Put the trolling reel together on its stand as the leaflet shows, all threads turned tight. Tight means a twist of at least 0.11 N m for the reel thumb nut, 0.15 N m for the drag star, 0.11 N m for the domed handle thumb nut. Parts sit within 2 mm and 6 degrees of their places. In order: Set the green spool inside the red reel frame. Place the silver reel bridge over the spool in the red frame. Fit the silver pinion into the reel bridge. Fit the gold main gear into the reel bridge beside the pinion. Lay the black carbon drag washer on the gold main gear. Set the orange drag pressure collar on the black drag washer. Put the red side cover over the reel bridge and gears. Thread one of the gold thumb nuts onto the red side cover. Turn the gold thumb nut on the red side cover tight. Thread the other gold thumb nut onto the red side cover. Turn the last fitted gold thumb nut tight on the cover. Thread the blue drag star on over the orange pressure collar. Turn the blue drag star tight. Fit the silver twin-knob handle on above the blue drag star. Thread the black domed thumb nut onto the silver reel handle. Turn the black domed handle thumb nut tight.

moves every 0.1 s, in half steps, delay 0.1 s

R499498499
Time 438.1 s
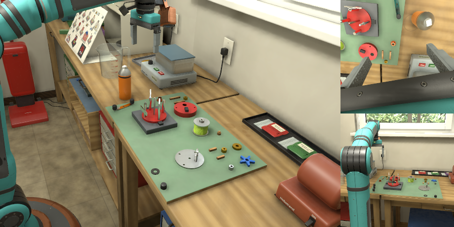C532 R482598521500600500427500568110

E510502
E534506
E564512
E584515
E582515
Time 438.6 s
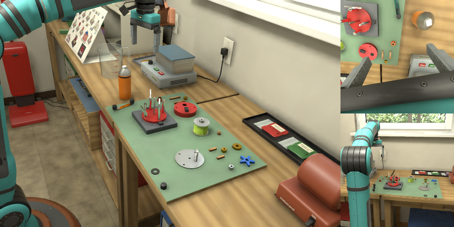C532 R482598521500600500427500568110

E558510
hold
hold
hold
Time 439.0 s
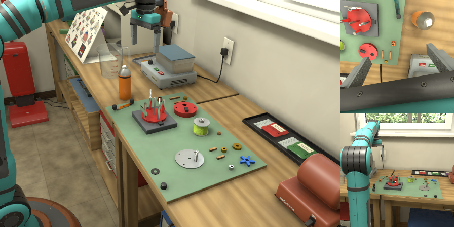C532 R482598521500600500427500568110

hold
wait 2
R507504490
R521514478
R545532455
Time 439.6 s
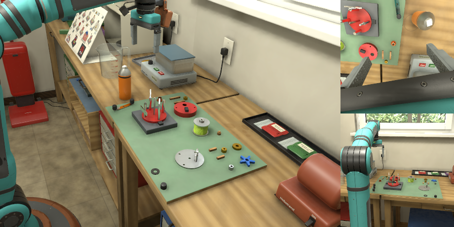C532 R483598520500600500427500568110

R570548435500500500460
R591564416500500500460
R604572403500500500460
R611578396500500500460
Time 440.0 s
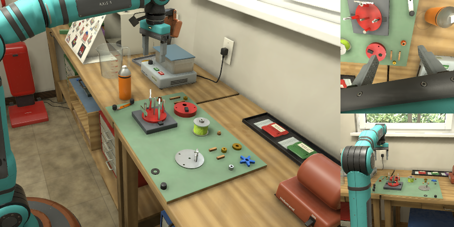C532 R494606511499600500427500568068

R614580394499500499474
R616582392
R616582392
R616582392
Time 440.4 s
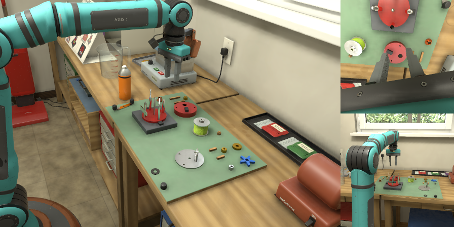C532 R511618495499600500427499568034

R614582394
R608580399
R597578410
R573566432
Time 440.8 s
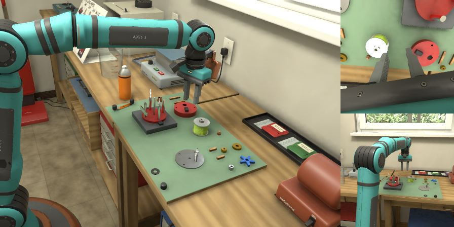C532 R531633477499600500427499568034

R550550454
R525530474
hold
R502504496
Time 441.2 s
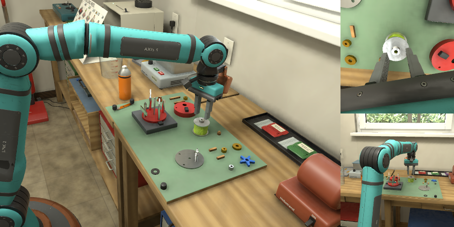C532 R537639471500600500427500568034

hold
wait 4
R496496501
R496494501
hold
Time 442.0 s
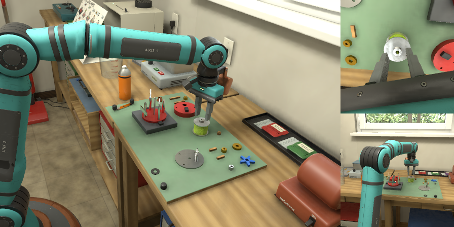C532 R537640471500600500427500568034

hold
hold
R497506500
R497516500
R497524500
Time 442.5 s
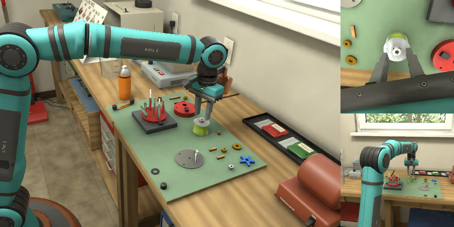C532 R537640471500600500427500568034

R497526500
hold
R497510500501500499466
hold
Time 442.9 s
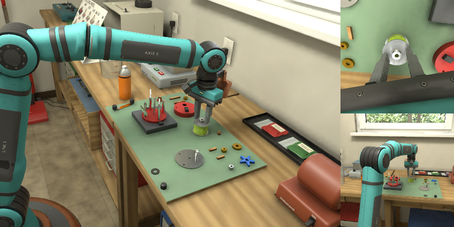C532 R537644471500600500427500568034

hold
R497496500500500500500
R497494500
R496484498
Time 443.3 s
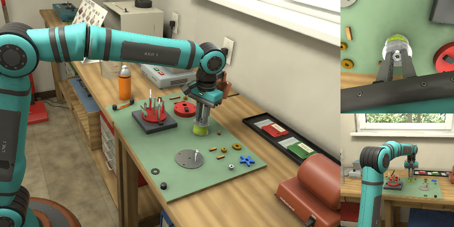C532 R537644471500600500427500568017

R490466501
R471440507
R447416517
R417398525
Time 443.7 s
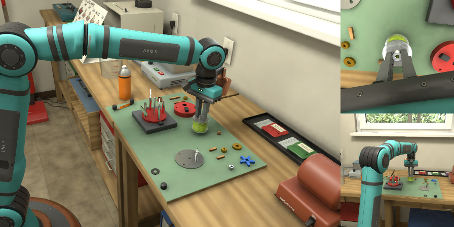C532 R536639472500600500427500568017

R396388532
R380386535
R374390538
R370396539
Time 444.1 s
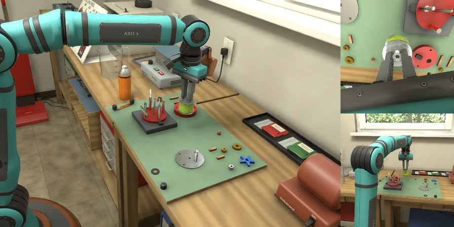C532 R520623477501600500427501568017

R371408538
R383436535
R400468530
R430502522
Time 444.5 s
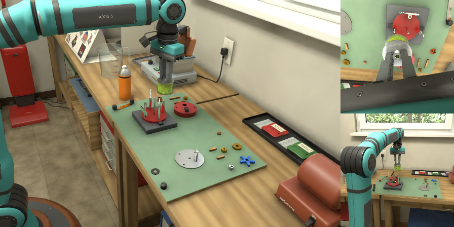C532 R502610482501600500427501568017

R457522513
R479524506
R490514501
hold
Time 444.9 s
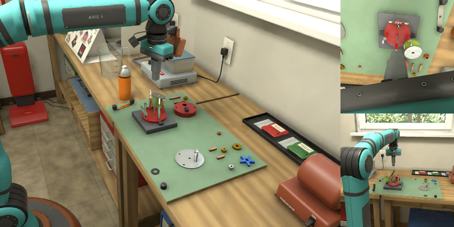C532 R495613485500600500427500568000

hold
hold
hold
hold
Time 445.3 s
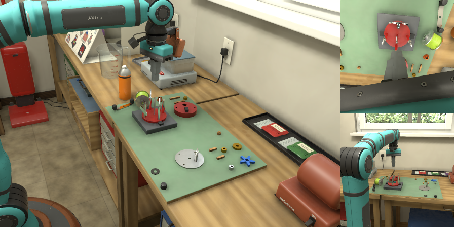C532 R495613484500600500427500568000

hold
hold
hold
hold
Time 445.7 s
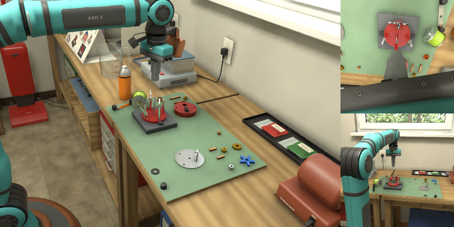C532 R495613484500600500427500568000

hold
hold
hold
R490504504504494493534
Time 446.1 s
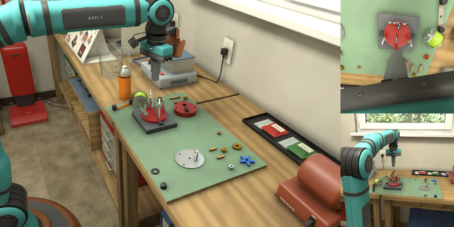C532 R495613484500600500427500568000

R478510509508484485500
R460524518515468472500
R443534529522452459500
R430544534528440452500
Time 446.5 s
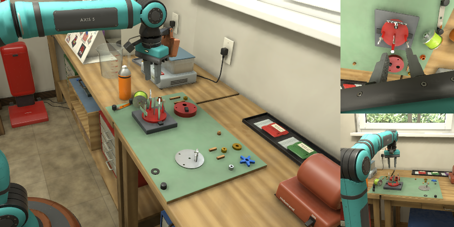C532 R491615486508600505421503561034

R423550540530434449500
R427560542530430449500
R437570544530428452500
R457584543526430457500
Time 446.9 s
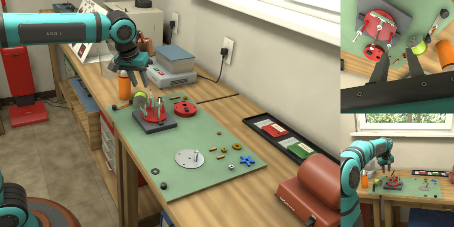C532 R479625493529591529406521528034

R474590539523434464500
R490580531517448472500
R499562522512462480500
R501536512507478490500
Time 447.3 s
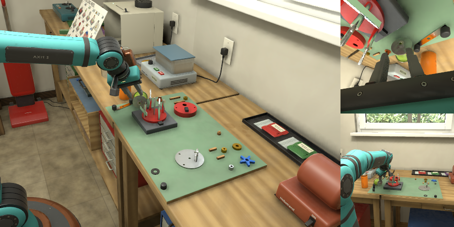C532 R477637499532582547406535503034

hold
hold
hold
hold
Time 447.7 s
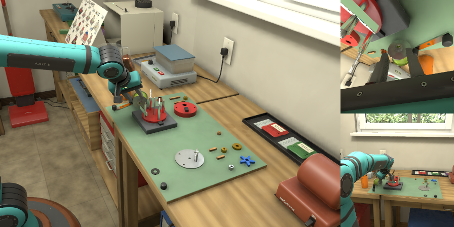C532 R477640500531580551407537497034

hold
hold
hold
R500500498
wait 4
R502510504
R506522510500498500500
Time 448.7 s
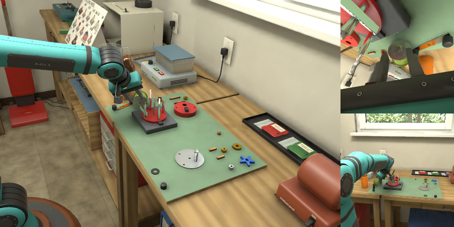C532 R477641500531580551407537498034

R511540520
R515550526
R513546524
R509536520
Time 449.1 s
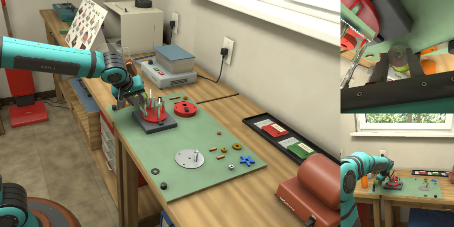C532 R479647503531581551407537497034

hold
R502508504500500500466
hold
hold
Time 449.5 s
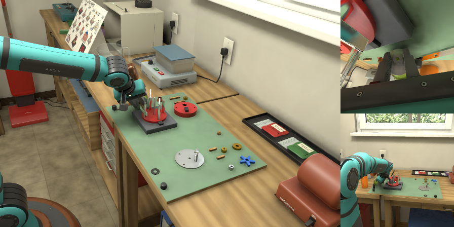C532 R480651505530581551407537497017

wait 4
R498488498
R498474498
R496444496
R494418494
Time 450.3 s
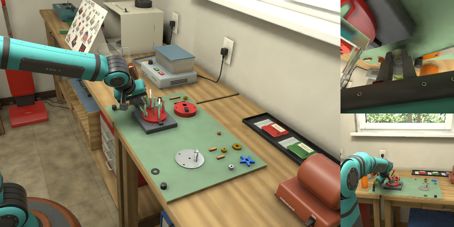C532 R480650505530581551407537497017

R494392492
R494374488
R497366486498502500500
R505366478494506502500
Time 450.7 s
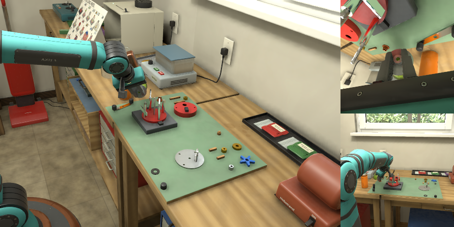C532 R480636504530581551407537497017

R525374463480512505500
R550390446466520511500
R578418428454526515500
R602448414446528517500
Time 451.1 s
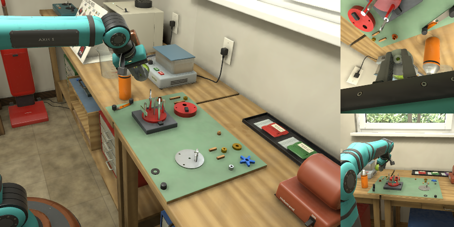C532 R482616499531585543406535498017

R617472405442530520500
R625488399440528520500
R628498398438528521500
R626504399439526522500
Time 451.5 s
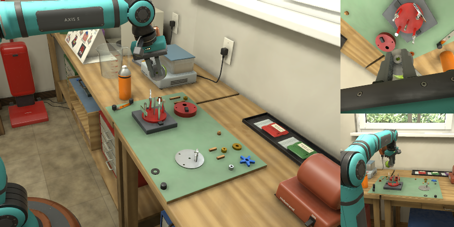C532 R499610486526596512403525504017

R621516402439524521500
R614532406439522522500
R601552415440518523500
R589570425440516524500
